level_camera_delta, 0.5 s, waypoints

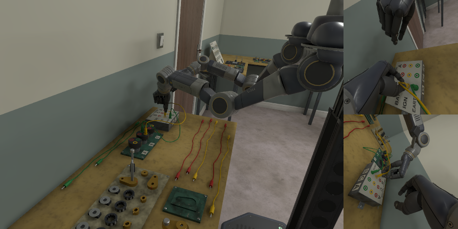R 26 375 1190, -60 80 1, -44 -32 -84, 8, tips 15 30 125, 15 63 126, 6 44 74, -10 41 66, -21 39 59. L -7 443 1070, 9 100 2, 27 -1 -96, 0, tips 15 -38 125, 16 -55 125, 6 -45 64, -10 -42 57, -22 -41 52. Base. Camera 1333, 2 40 91, 100 -6 0

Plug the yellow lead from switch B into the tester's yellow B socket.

R500500500500500500499t500500500i500500500m500500500r500500499l500500499 L503516497500500500500t501492498i501507498m500500500r500501501l501501501 B500500500
